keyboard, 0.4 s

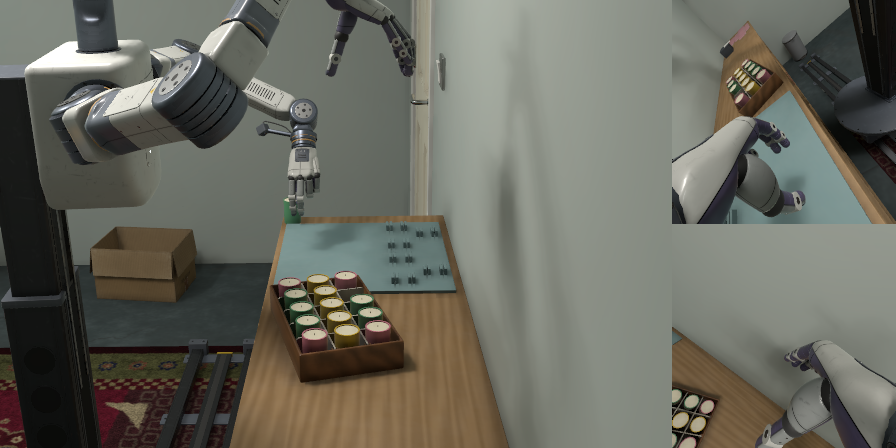R 46 236 1356, 0 100 0, 100 0 6, 96, tips 15 -12 123, 21 106 124, 4 106 125, -13 107 122, -28 104 102. L -105 673 1974, 0 100 -1, 1 1 100, 60, tips 15 -9 124, 24 -84 126, 6 -84 125, -10 -40 66, -22 -39 59. Base. Camera 786, -1 34 94, 100 2 0

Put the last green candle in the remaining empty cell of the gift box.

L> a14 f1 w92 e16
